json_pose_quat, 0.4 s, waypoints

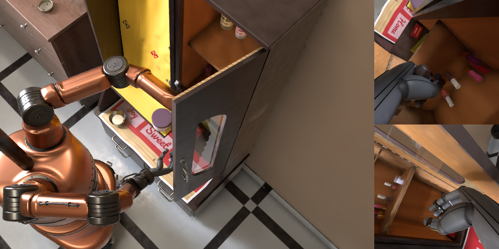R 512 57 914, 28 96 8, 86 -21 -46, 13, tips 12 27 104, 18 52 105, 3 52 105, -11 53 103. L 670 262 1058, 69 72 -9, 11 2 99, 0, tips 27 -55 87, 19 -33 58, 4 -30 57, -6 -24 61. Camera 537 -463 2425, 3 39 -92, 100 -1 3
{"right": {"position": [0.512, 0.057, 0.914], "rotation": [0.568, -0.623, -0.266, -0.468], "gripper": 0.013, "thumb": [0.012, 0.027, 0.104], "index": [0.018, 0.052, 0.105], "middle": [0.003, 0.052, 0.105], "ring": [-0.011, 0.053, 0.103]}, "left": {"position": [0.670, 0.262, 1.058], "rotation": [0.232, 0.296, 0.677, 0.632], "gripper": 0.000, "thumb": [0.027, -0.055, 0.087], "index": [0.019, -0.033, 0.058], "middle": [0.004, -0.030, 0.057], "ring": [-0.006, -0.024, 0.061]}}

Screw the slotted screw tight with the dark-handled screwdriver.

{"right": {"position": [0.513, 0.057, 0.914], "thumb": [0.012, 0.026, 0.105], "middle": [0.003, 0.052, 0.106]}, "left": {"position": [0.663, 0.252, 1.094], "rotation": [0.306, 0.182, 0.434, 0.828], "thumb": [0.026, -0.070, 0.073], "index": [0.019, -0.033, 0.051], "middle": [0.004, -0.033, 0.053], "ring": [-0.006, -0.023, 0.060]}}
